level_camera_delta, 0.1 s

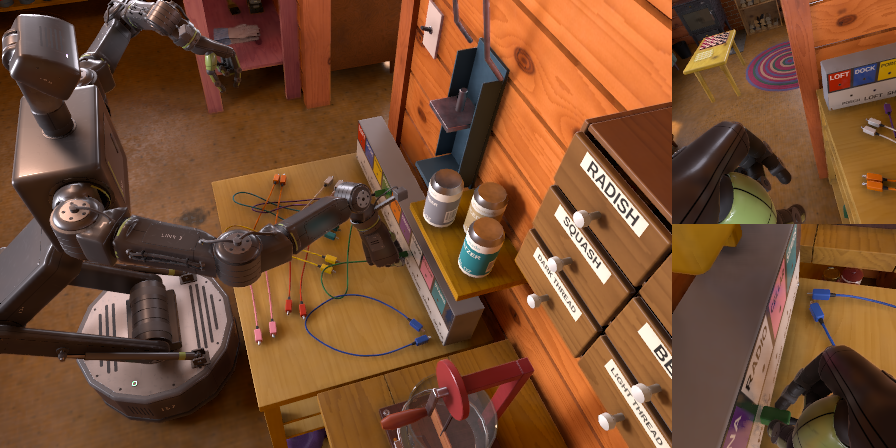R 168 1069 758, 46 80 39, 18 34 -92, 1, tips 14 36 123, 16 60 125, 7 45 63, -10 43 56, -22 42 51. L -274 879 1166, 18 93 -32, -87 0 -50, 12, tips 15 -27 125, 15 -65 125, 6 -44 74, -10 -40 66, -21 -39 59. Base. Camera 1125, 1 78 62, 100 -1 0

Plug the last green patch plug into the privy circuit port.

R502499505501499499499t505522491i504476489r500500500l501499501 L501500500500500500501t500500500i500499500m500500500l500500500
